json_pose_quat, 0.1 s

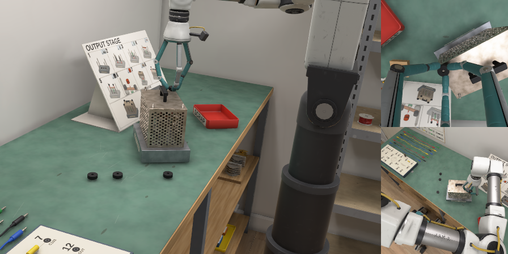R 454 -357 173, 0 0 -100, 46 89 0, 18, tips 0 -16 197, 10 7 197, -15 11 198. Base. Camera 8 906 560, 27 -89 -36, -94 -32 9
{"arm": {"position": [0.454, -0.357, 0.173], "rotation": [0.001, -0.237, -0.971, 0.000], "gripper": 0.018, "thumb": [0.000, -0.016, 0.197], "index": [0.010, 0.007, 0.197], "middle": [-0.015, 0.011, 0.198]}, "base": [0.000, 0.000, 0.000]}

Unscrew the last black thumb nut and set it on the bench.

{"arm": {"position": [0.454, -0.357, 0.174], "rotation": [0.001, 0.050, -0.999, 0.000], "gripper": 0.003, "thumb": [0.000, -0.002, 0.192], "index": [-0.007, -0.002, 0.189], "middle": [0.005, -0.008, 0.189]}}
